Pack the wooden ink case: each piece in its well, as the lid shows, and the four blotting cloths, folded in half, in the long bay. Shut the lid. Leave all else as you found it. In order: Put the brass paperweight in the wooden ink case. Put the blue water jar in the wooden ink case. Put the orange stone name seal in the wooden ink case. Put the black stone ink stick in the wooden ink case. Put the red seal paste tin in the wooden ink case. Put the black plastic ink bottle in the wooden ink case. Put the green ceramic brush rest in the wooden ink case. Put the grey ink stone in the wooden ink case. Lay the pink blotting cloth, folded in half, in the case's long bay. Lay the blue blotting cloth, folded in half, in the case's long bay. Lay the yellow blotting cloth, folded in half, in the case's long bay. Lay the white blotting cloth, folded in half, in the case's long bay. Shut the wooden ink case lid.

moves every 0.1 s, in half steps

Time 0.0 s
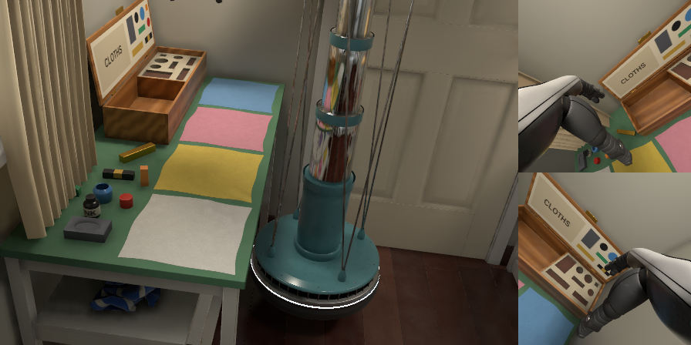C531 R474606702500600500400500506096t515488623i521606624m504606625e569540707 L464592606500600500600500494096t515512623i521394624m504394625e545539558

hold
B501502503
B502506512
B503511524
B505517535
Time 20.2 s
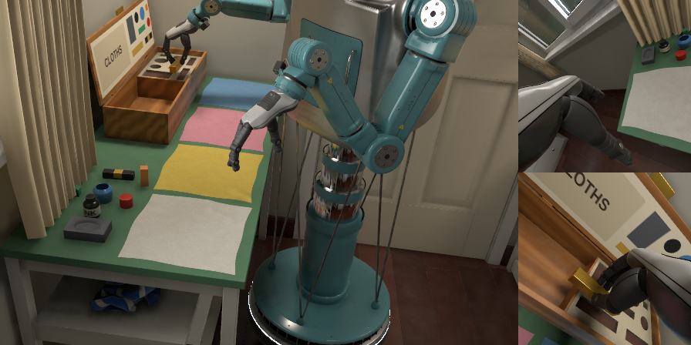C531 R444661676500600499401501515016t516532624i522563625m505563625e540613675 L506639487500600500578500563096t515512623i521394624m504394625e574643510

R516518555502494500500e510496500
R510526538
R507524521
R504516511
R503506505
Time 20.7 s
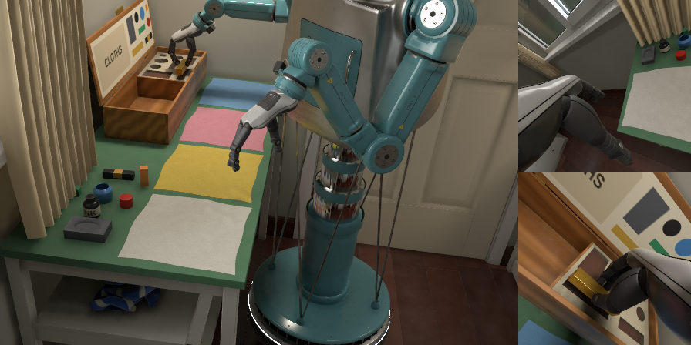C531 R447666686500600500401500512016t516532624i522563625m505563625e542613675 L506639487500600500578500563096t515512623i521394624m504394625e574643510

hold
hold
R500498500
R500502500
R500506500
R500506500
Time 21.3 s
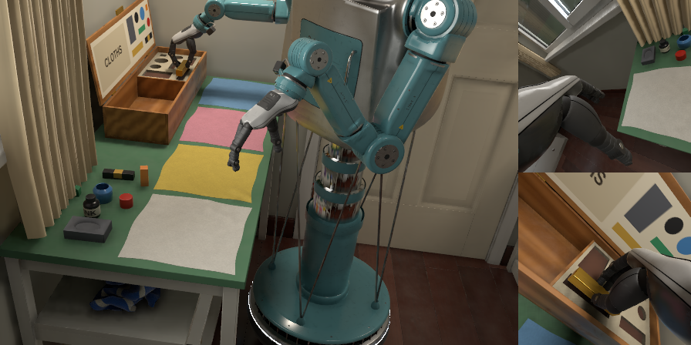C531 R447668686500600500401500512016t516532624i522563625m505563625e542614675 L506639487500600500578500563096t515512623i521394624m504394625e574643510

R500506498
R500508498498500500500
R500508500
R500508500
R500506498
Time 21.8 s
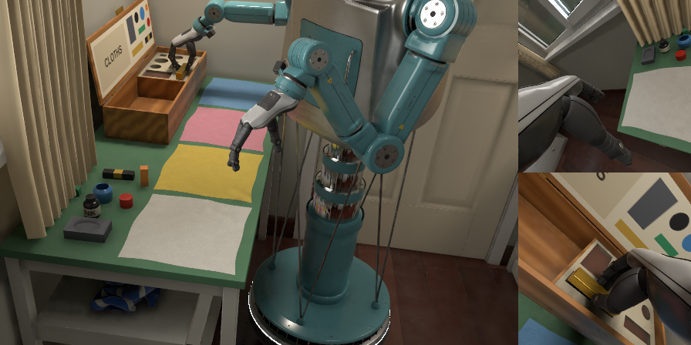C531 R447671686501600499401501512016t516532624i522563625m505563625e541615674 L506639487500600500578500563096t515512623i521394624m504394625e574643510

R500508500
R500506500
hold
hold
R502498500
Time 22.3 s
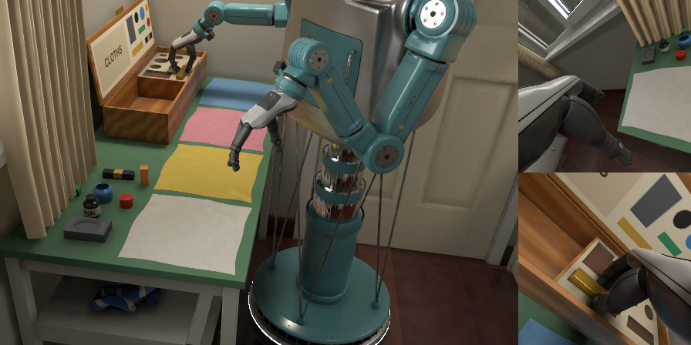C531 R447672686500600499401500512016t516532624i522563625m505563625e541615674 L506639487500600500578500563096t515512623i521394624m504394625e574643510

hold
hold
hold
Rt500507498i499498499m500506500
Rt498494500i500508500m500509500
Rt498492500i500507499m501508499
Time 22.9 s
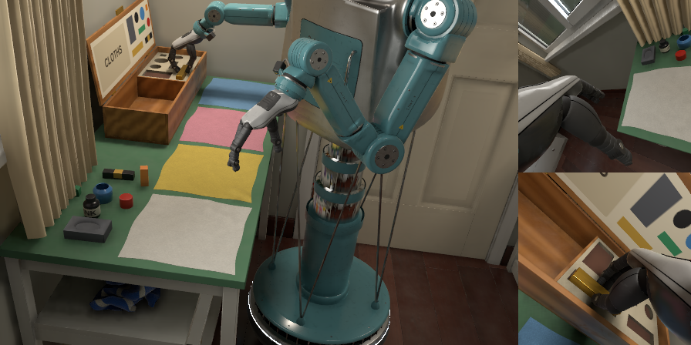C531 R447673686500600500401501512018t516532624i522564625m505566625e541615674 L506639487500600500578500563096t515512623i521394624m504394625e574643510

Rt498491500i500507499m500506500
R500504500t499496500i500503500m500499500
Rt500501500i500500501
Rt500504501i500498501m499497501
hold
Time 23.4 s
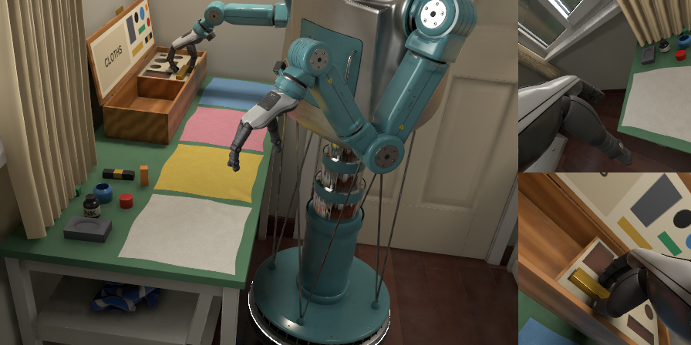C531 R447673686500600499401500512029t514526624i522570625m505570625e541615674 L506639487500600500578500563096t515512623i521394624m504394625e574643510

Rt500502500i499498500
hold
hold
R500494500
R500486500
R498478500
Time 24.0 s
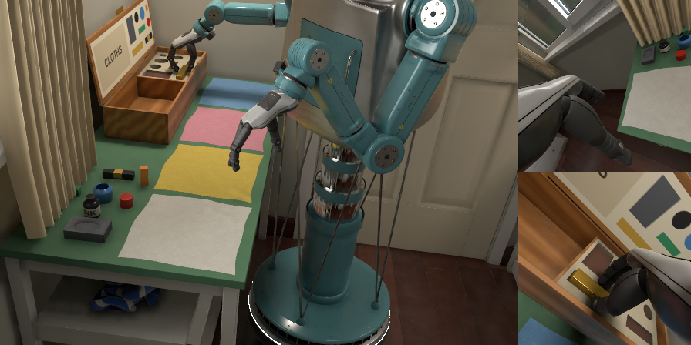C531 R447671686501600499401501512026t514528624i521568625m504569625e541615674 L506639487500600500578500563096t515512623i521394624m504394625e574643510

R498472500
R498472500
R500474500
R500480500
R498486500
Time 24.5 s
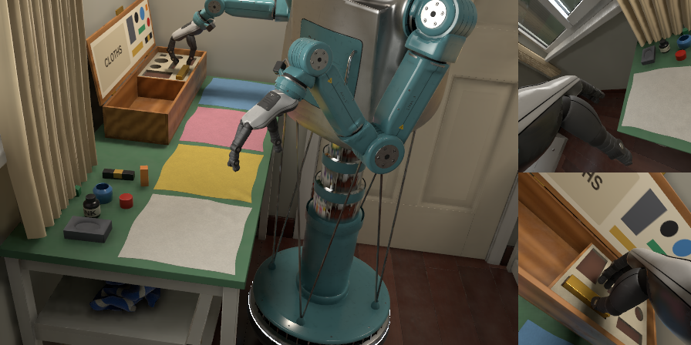C531 R447665686500600500401500512026t514528624i521568625m504569625e542612676 L506639487500600500578500563096t515512623i521394624m504394625e574643510

hold
R500498500
hold
hold
hold
R498496490t501492500i500505500m500505500
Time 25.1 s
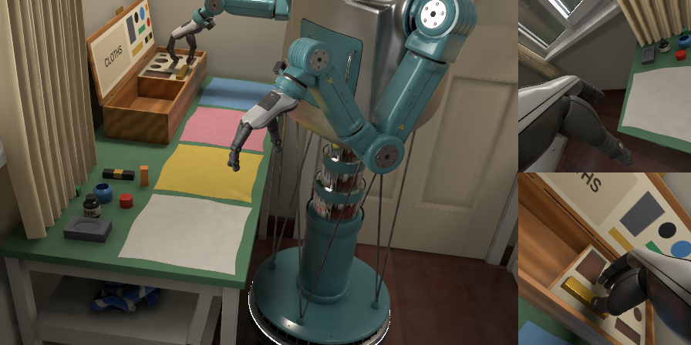C531 R447664686500600499401501512026t514528624i521568625m504569625e542612676 L506639487500600500578500563096t515512623i521394624m504394625e574643510

R494492477500498500500t501486500i500511500m500510500
R488488458502494500500t501482500i500516500m500515500
R487486443502490500500m500512500
R483482428500488500500t500492500
R480478420500488500500
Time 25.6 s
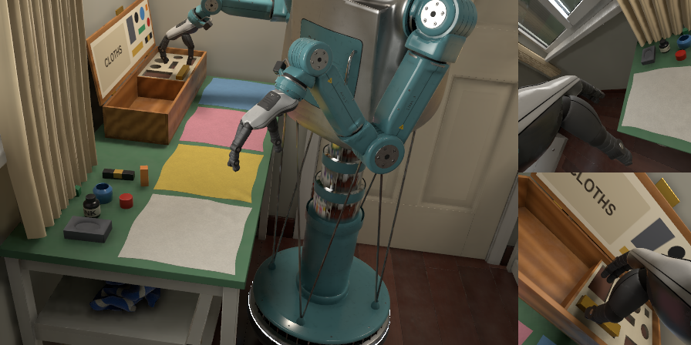C531 R444661674500600500400500506060t515510624i521584625m504585626e540613676 L506639487500600500578500563096t515512623i521394624m504394625e574643510

R479478416500488500500
R481482414500488500500
R483488412500486500500
R483492412500486500500
R486498411498484500500
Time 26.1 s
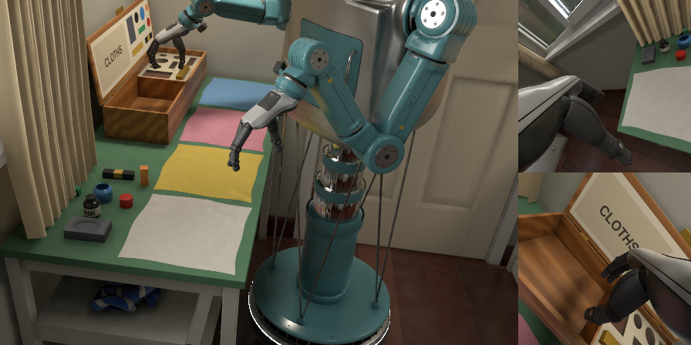C531 R439656651500600501400500494062t515508624i521585625m504585626e532616675 L506639487500600500578500563096t515512623i521394624m504394625e574643510

R488502411498484500500
R488504411500484500500
R488504409500484500500
R488504409498484500500
R490504411498486500500
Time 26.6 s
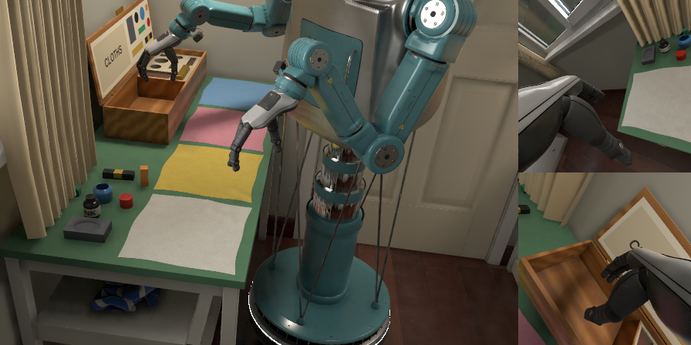C531 R436657625500600501402500479062t515508624i521585625m504585626e519621672 L506639487500600500578500563096t515512623i521394624m504394625e574643510

R490504411500486500500
R488504409500484500500
R488504409498484500500
R488504411498484500500
R488504411500484502500
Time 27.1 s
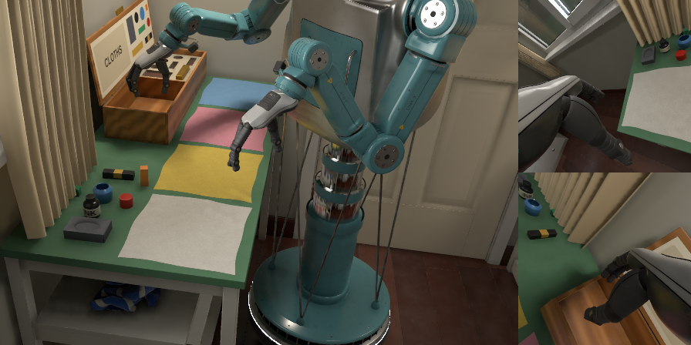C531 R433659601500600501406500465062t515508624i521585625m504585626e503625665 L506639487500600500578500563096t515512623i521394624m504394625e574643510

R488504411500484502500
R490504409498484500500
R490504411498486500500
R490504409498486500500
R488504409498484500500
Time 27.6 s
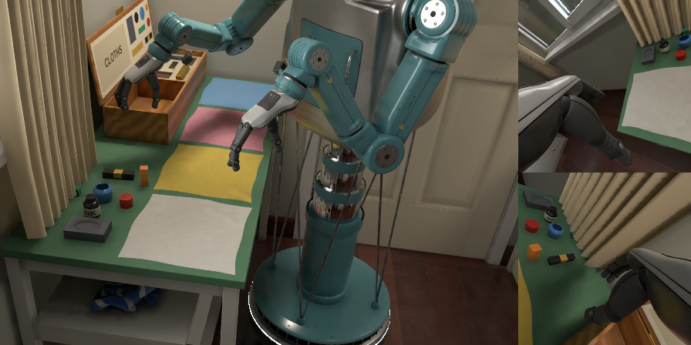C531 R430660578500600501412500453062t515508624i521585625m504585626e489630651 L506639487500600500578500563096t515512623i521394624m504394625e574643510

R488504411500484500500
R488504411500484500500
R488504409498484500500
R488504409498484500500
R485506413498486502500
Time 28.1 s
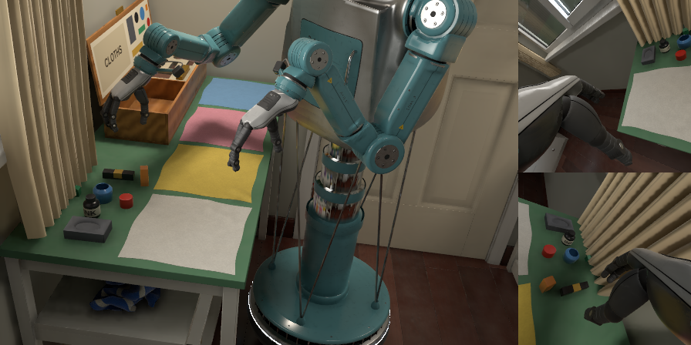C531 R427661554500600501419501441062t515508624i521585625m504585626e480633632 L506639487500600500578500563096t515512623i521394624m504394625e574643510

R483510414498486502500
R479516416500486500500
R473520417500486500500
R470522418500488500500
R470524420498488502500
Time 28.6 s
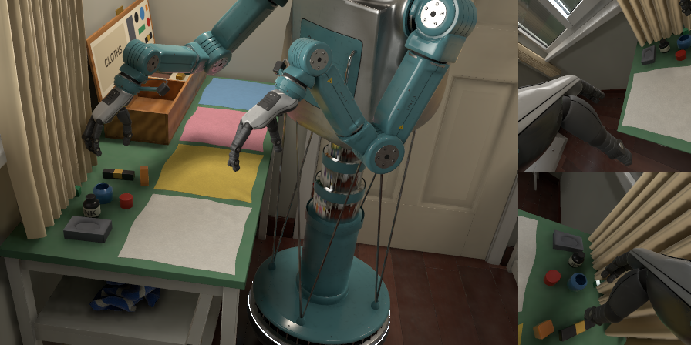C531 R421666532501600501427501431062t515508624i521585625m504585626e474631612 L506639487500600500578500563096t515512623i521394624m504394625e574643510

R473532429498488502500
R478542444498490502500
R487550468
R496552487
R500544498
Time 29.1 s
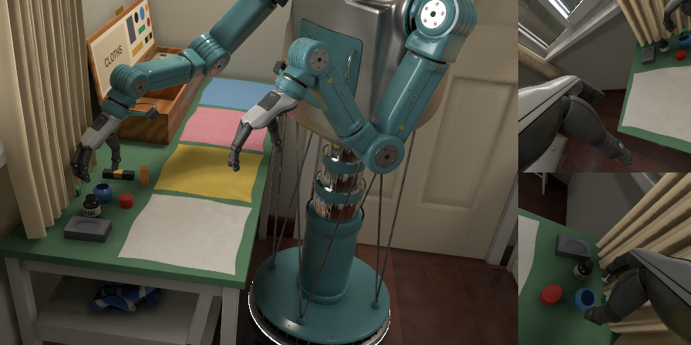C531 R417677521500600500431500427062t515508624i521585625m504585626e473628599 L506639487500600500578500563096t515512623i521394624m504394625e574643510

R500530502500500500500
R500516502
hold
hold
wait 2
R500502500
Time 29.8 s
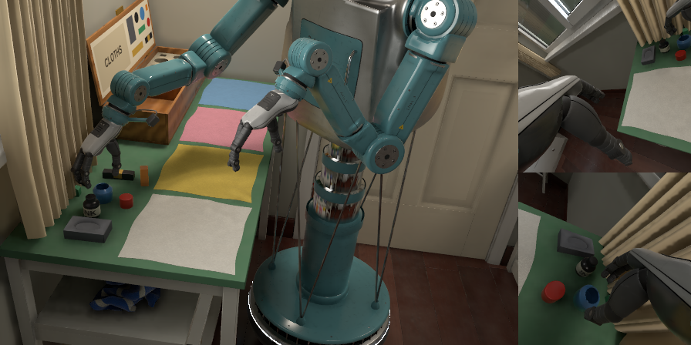C531 R417680521500600500431500427062t515508624i521585625m504585626e474629599 L506639487500600500578500563096t515512623i521394624m504394625e574643510

R500506500
R500510500
R502512500
R502512500
R500512500
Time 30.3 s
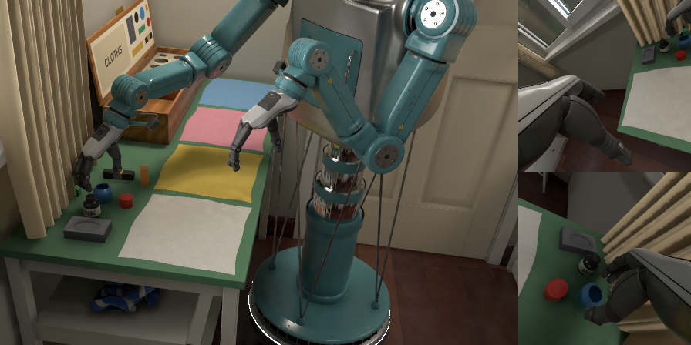C531 R417682521500600500431500427062t515508624i521585625m504585626e475629598 L506639487500600500578500563096t515512623i521394624m504394625e574643510

R500512500
R500512498
R502512500
R500510500
R500512500
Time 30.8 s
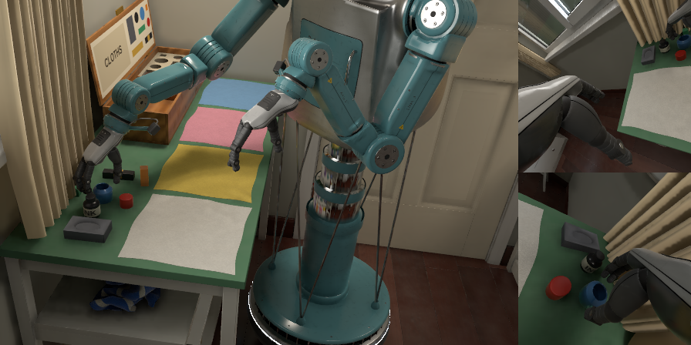C531 R417686521500600500431500427062t515508624i521585625m504585626e475629598 L506639487500600500578500563096t515512623i521394624m504394625e574643510

R500512498
R500510500
R500508500
R502508500
hold
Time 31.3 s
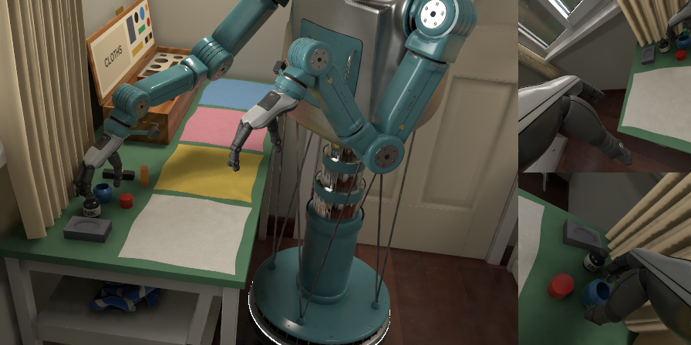C531 R417688521500600500431500427062t515508624i521585625m504585626e476630597 L506639487500600500578500563096t515512623i521394624m504394625e574643510

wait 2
Rt500505500i500496500m500496500
Rt500506500i500495500m500495500
Rt500506500i500495500m500495500
Rt500505500i500495500m500495500
Rt500504500i500495500m500495500
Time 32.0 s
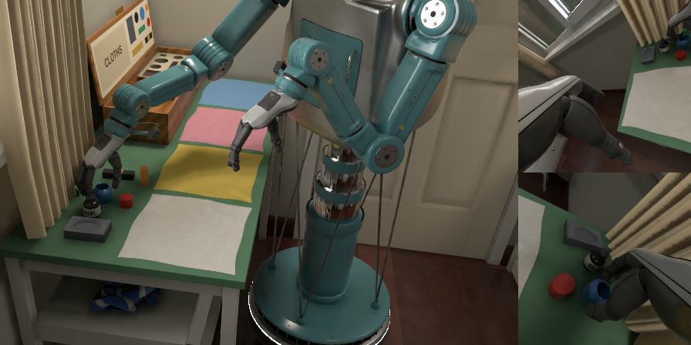C531 R417688521500600500431500427050t515514624i521580625m504580626e476630597 L506639487500600500578500563096t515512623i521394624m504394625e574643510

Rt500504500i500495500m500495500
Rt500504500i500495500m500495500
Rt500504500i500495500m500495500
Rt500504500i500495500m500494500
Ri500498499m500498499
Rt501512498i500494499m500497499
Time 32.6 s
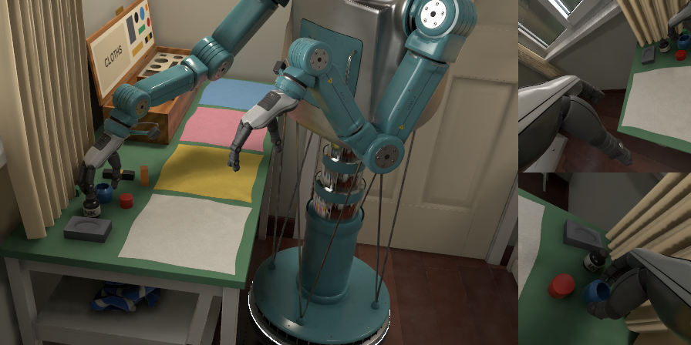C531 R417688521500600500431500427041t515517625i521573625m504573626e476630597 L506639487500600500578500563096t515512623i521394624m504394625e574643510

R500500500t501519496i500491498m500496498
Rt501519496i500490498m500495498
Rt501519496i500488498m500492498
hold
hold
hold
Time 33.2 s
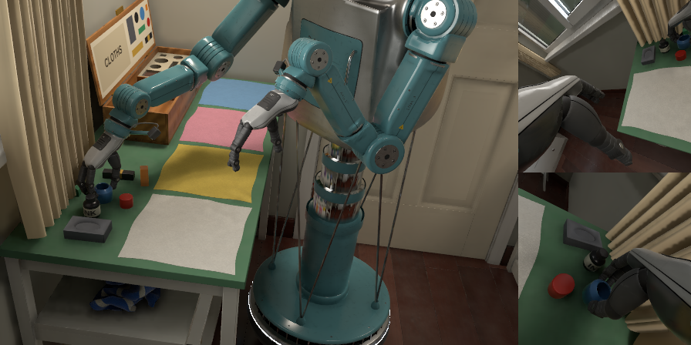C531 R417688521500600500431500427038t515520624i522573625m504573625e476630597 L506639487500600500578500563096t515512623i521394624m504394625e574643510

R500488500
R502476502
R503460505
R505446505
R505432507
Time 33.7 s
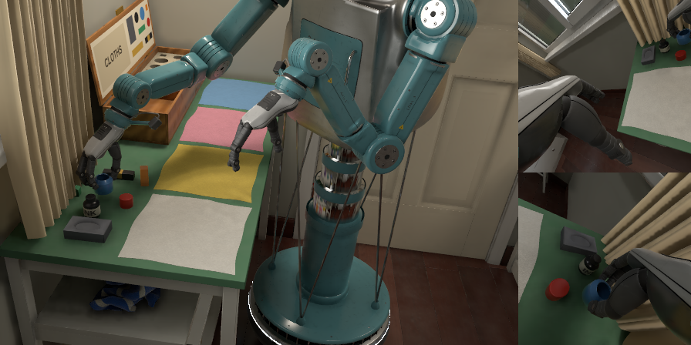C531 R418680522500600500431500427038t515520624i522572625m504573625e475630600 L506639487500600500578500563096t515512623i521394624m504394625e574643510

R507424507
R508426513
R509434522500502500500
R510450538500508498500
R512464551500514498500
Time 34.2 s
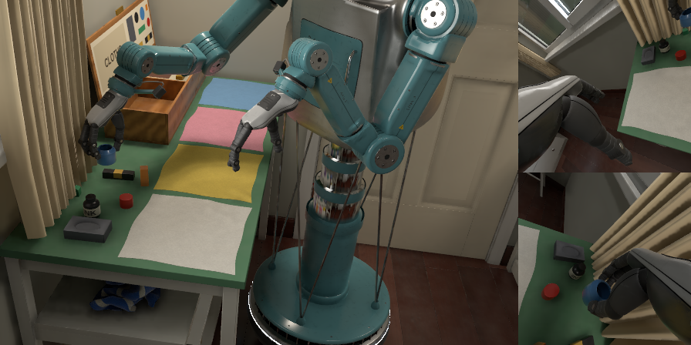C531 R420663527500600500430500429038t515520624i522572625m504573625e473629606 L506639487500600500578500563096t515512623i521394624m504394625e574643510

R512478565500520500500
R513488575500522500500
R512494581500522498500
R511496583500520498500
R512496581500520500500
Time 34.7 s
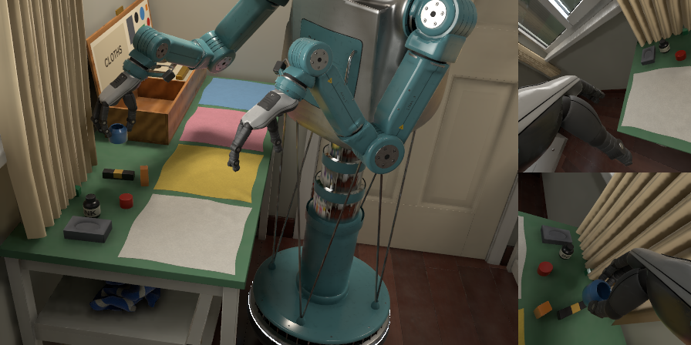C531 R423659547500600499418500443038t515520624i522572625m504573625e477633622 L506639487500600500578500563096t515512623i521394624m504394625e574643510

R514494581502522500500
R514496581502522498500
R512496581500522498500
R512496581500522500500
R514494581502520500500
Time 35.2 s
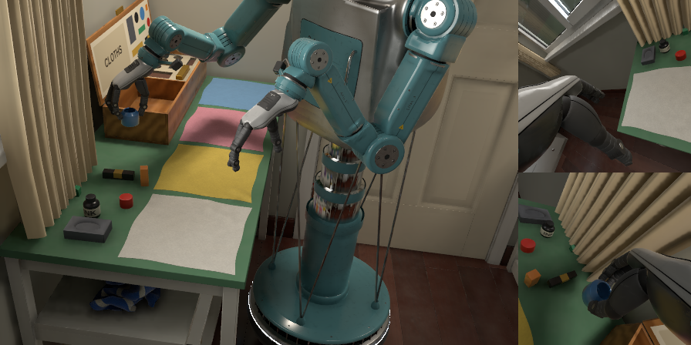C531 R427658568500600499408500461038t515520624i522572625m504573625e484634637 L506639487500600500578500563096t515512623i521394624m504394625e574643510

R514494581502520500500
R512496581500522500500e531488558
R514496581500522498500
R514496581502522498500
R512496581502522500500
